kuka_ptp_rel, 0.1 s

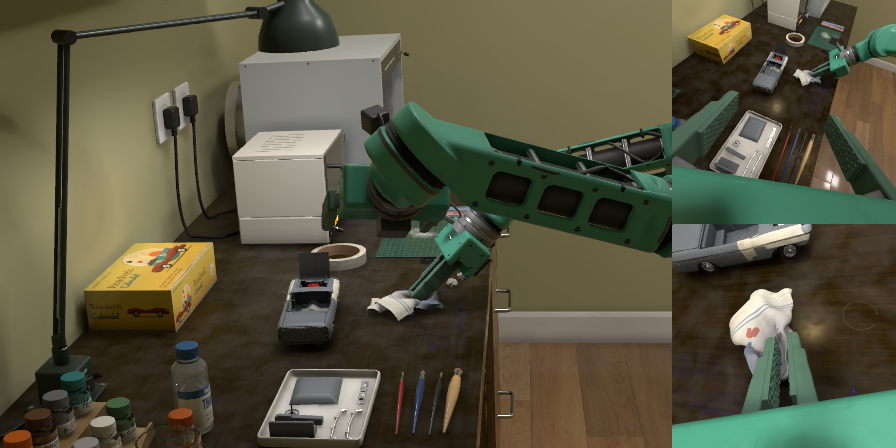R joints 7 -49 46 80 37 -41 153, 425 -225 9, 69 18 -70, 25 -97 0, 11. L joints 16 -28 42 96 101 -120 141, 422 143 252, 28 -81 -51, -96 -26 -12, 104. Torso joints 505. Base. Camera 258 1302 606, 17 -94 -29, -98 -16 -7

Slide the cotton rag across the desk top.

R: PTP_REL {A1 0.02, A2 -0.15, A3 0.13, A4 0.17, A5 -0.04, A6 -0.18, A7 0.15}
R: GRIP(50.6)
